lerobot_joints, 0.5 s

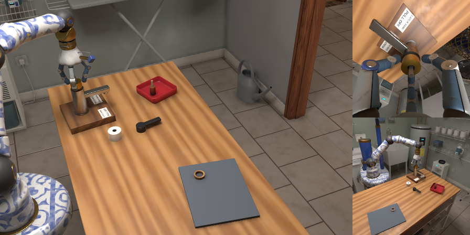R joints 88 -40 131 72 29 82 -160, 287 478 1006, -1 -2 -100, -90 -44 1, 52, tips 0 -34 146, 29 17 147, -29 17 147. Torso joints 473. Base. Camera 401 -929 1847, 15 78 -60, 98 -21 -3
{"j1.pos": 87.5, "j2.pos": -39.8, "j3.pos": 131.1, "j4.pos": 71.5, "j5.pos": 28.9, "j6.pos": 81.9, "j7.pos": -160.1, "grip.pos": 36, "thumb_x.pos": 0.0, "thumb_y.pos": -34.0, "thumb_z.pos": 146.1, "index_x.pos": 29.1, "index_y.pos": 17.2, "index_z.pos": 146.5, "middle_x.pos": -28.9, "middle_y.pos": 17.0, "middle_z.pos": 146.5, "t1.pos": 473.0, "forward.pos": 0.0, "left.pos": 0.0, "turn_left.pos": 0.0}

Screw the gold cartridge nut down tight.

{"j1.pos": 87.5, "j2.pos": -39.8, "j3.pos": 131.1, "j4.pos": 71.5, "j5.pos": 28.9, "j6.pos": 81.9, "j7.pos": -159.9, "grip.pos": 16, "thumb_x.pos": 0.0, "thumb_y.pos": -17.6, "thumb_z.pos": 142.0, "index_x.pos": 8.4, "index_y.pos": 4.9, "index_z.pos": 139.5, "middle_x.pos": -8.2, "middle_y.pos": 4.6, "middle_z.pos": 139.5, "t1.pos": 473.0, "forward.pos": 0.0, "left.pos": 0.0, "turn_left.pos": 0.0}
